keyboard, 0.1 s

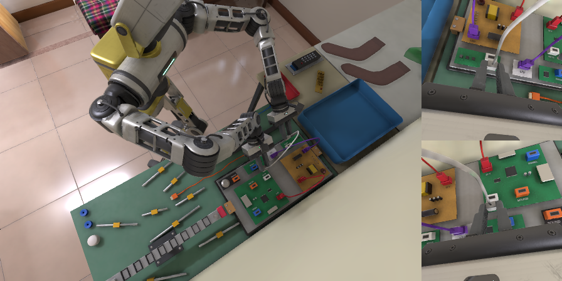R 238 778 196, 38 68 -63, -86 0 -52, 18. L 350 778 335, 38 68 -63, -85 0 -52, 18. Base. Camera 1631, 3 93 36, 100 -3 0

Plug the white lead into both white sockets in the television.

R> d3 s4 x18 L> d2 s5 x18
